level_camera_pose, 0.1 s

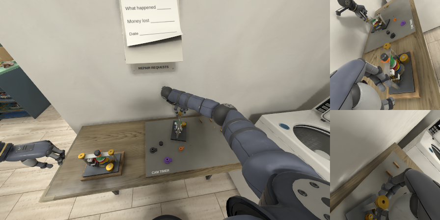R 106 524 584, 1 100 0, 94 0 35, 21, tips 16 29 124, 24 65 126, 6 66 125, -11 43 56, -22 42 51. L -460 465 205, 6 100 3, -85 7 -53, 18, tips 15 -30 124, 24 -63 126, 6 -63 125, -10 -40 66, -21 -39 60. Base. Camera 1509, 0 65 76, 100 0 0
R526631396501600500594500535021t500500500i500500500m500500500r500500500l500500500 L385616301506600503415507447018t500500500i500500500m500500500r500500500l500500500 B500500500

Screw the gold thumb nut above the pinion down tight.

R526631396500600500594500535006t501509498i499494499m500495499 Lm500499500
